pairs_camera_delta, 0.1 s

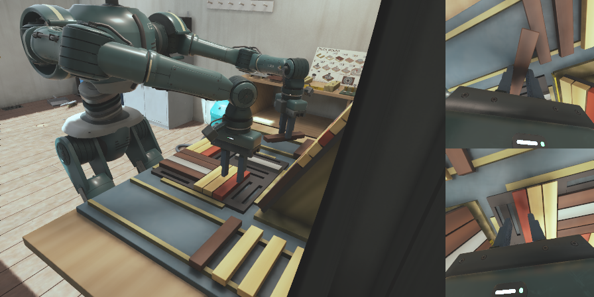R 24 64 697, -6 90 44, -84 -29 47, 34. L 208 -53 932, -6 90 43, 38 42 -82, 27. Base. Camera 436, 6 -90 -43

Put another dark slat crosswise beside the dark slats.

R: position x=-8 y=+12 z=-43 grip=+8 | L: position x=-16 y=+7 z=-16 rotation rx=-0.6 ry=+8.5 rz=+4.1 grip=-8 | base forward=+0 left=+0 turn_left=+0.0
